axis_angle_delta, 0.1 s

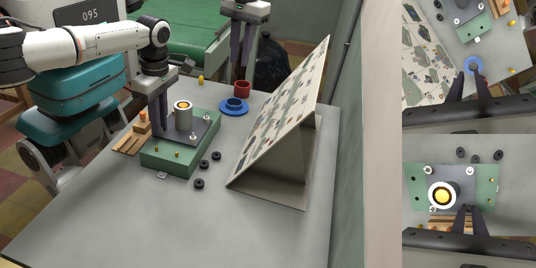R 388 -39 77, 0 0 -100, 6 -100 0, 17. L 470 239 189, 0 -1 -100, -99 15 0, 28. Base. Camera 836 -555 577, -42 68 -61, 84 54 2

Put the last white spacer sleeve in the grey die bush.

right position: 0.1 0.0 0.0; gripper: 2.8
base: 0.0 0.0 0.0
